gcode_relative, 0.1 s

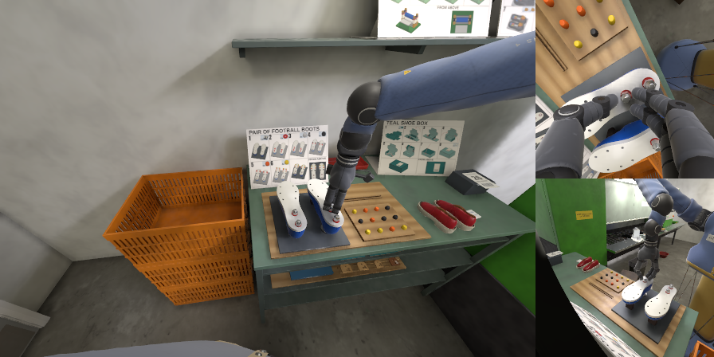R 631 -27 159, 0 0 -100, -100 9 0, 20, tips 0 -22 177, 15 20 178, -15 20 178. Base. Camera 136 27 639, 72 29 -64, 37 -93 0

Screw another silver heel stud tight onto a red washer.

G91 G1 X-0.3 Y1.0 Z0.2 A0.0 B0.1 C10.7 S19.8
